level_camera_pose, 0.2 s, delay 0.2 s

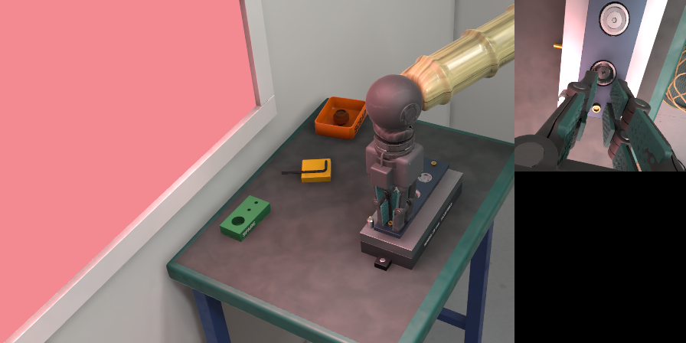R 128 857 915, 0 100 0, 76 0 -64, 18. Camera 1746, -8 62 78, 99 13 0
R532714479500600500576500436018

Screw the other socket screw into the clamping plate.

R529714480501600500599499514018
